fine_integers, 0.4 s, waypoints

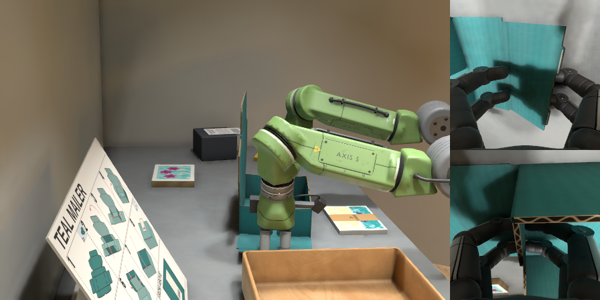R 542 -139 3, 27 4 -96, -14 99 0, 0, tips 19 -9 127, 18 6 127, -18 6 130, -18 -8 131. L 494 184 7, 4 -28 -96, -13 95 -28, 40, tips 18 28 131, 18 -28 131, -18 -28 131, -18 28 131. Base. Camera 353 1311 517, 20 -94 -26, -98 -21 2
54215,-13928,272,-1976,28608,265,0,1889,-873,12694,1842,623,12675,-1842,610,13043,-1842,-797,13133,49424,18359,656,-2151,30806,-4477,4006,1827,2816,13076,1842,-2790,13082,-1842,-2787,13084,-1842,2767,13063,0,0,0

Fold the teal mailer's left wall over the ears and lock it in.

53980,-13803,-1115,-1915,27750,348,0,1878,526,11992,1842,-1476,11426,-1842,-1533,11303,-1842,1515,11291,49788,16575,797,-2153,30731,-4929,3970,1828,2772,13081,1842,-2746,13033,-1842,-2815,13093,-1842,2730,13030,-2,13,0
